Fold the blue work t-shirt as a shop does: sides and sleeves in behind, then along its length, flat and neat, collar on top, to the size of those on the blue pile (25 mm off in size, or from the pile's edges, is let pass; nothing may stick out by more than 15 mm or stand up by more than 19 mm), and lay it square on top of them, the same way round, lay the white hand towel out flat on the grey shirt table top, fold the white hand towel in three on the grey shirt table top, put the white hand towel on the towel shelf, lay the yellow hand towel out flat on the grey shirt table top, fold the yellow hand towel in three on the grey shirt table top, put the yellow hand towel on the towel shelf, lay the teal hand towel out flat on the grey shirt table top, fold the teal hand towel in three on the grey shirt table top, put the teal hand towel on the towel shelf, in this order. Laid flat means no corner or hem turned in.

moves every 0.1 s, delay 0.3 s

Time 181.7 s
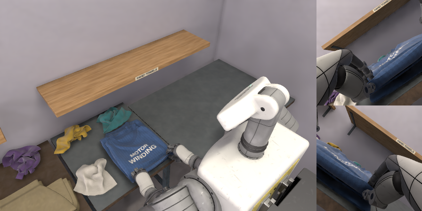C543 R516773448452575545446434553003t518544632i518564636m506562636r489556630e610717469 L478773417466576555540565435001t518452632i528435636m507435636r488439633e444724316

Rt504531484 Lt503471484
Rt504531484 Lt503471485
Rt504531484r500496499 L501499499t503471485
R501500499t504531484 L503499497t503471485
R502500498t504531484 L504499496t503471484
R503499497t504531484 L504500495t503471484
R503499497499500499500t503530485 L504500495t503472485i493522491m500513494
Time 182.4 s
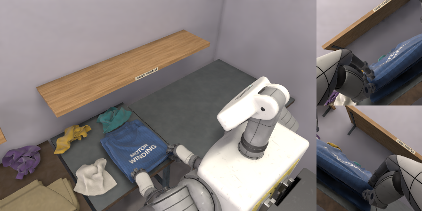C543 R516773448452575545446434553003t518544632i518564636m506562636r488555631e610717469 L478773417466576555540565435001t518453632i528436636m506436636r488439633e445724316

R502500498497500497500t502520491i504483493m500493496r500501499e498496503 L504500496497500499500t501482492i494515494m500509496r500502498
R502500498496500496500t500503499i506493498m500498499r500507500 L503500497495500497500t499499499i497506497m500503498r500498499
R503499498495500495500t498490502i504502500m500505500r500509500 L502499498494500496500t498512502i500498499m500496499r500492499
R503499497495500495500t499493502i503500500m500501500r501507501 L502499497494500496500t498509502i500500499m500500499r500496499
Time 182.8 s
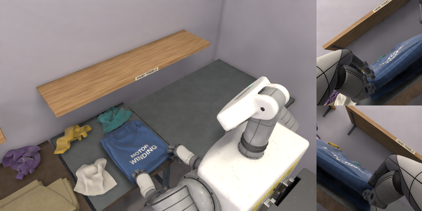C543 R517773447453576544445435553003t518544633i518564636m506562635r488555631e610717470 L479773415466576555540565435001t518453632i526436636m506436636r488440633e445724315

R503498496495500495500t499491501i502505500m501504500r501508500 L503498496493500496500t498511502i500496501m501497500r500495500
R503498496495500495500t499496500i501502499m500501499r500503500 L503498496493500496500t499505501
R503498497495500494500t499496500i500504500m500504500r500504500 L503498496494500496500t499505500i500494500m500494500r500495500
R503498497496500495500t500501500i500501500m500501500r500501500 L503498497495500497500t500500499i500499500m500499500r500499500
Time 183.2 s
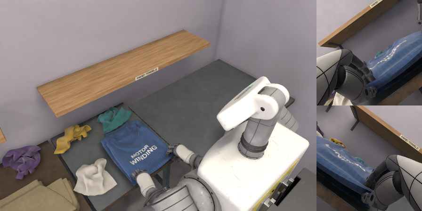C543 R518773447458582539441443558014t516536635i525565636m506566636r489565631e611715471 L480774414470582548543557430012t516463634i525435635m506435635r488434631e444723314

R503497497497500497500t500498500i500504500m500504500r500504500 L503498497497500498500t500503500i500496500m500497500r500497500e497497503
R503497497t500499500i500502500m500502500r500502500 L503497496498500499500t500501500i500498500
R503495495499500499500t499495500i500505500m500505500r500505500 L503496494t499505500i500495500m500495500r500495500
R504493493499500498500t500499500i500501500m500501500r500501500e498498502 L504494493498500499500t500502500i500499500m500498500r500498500
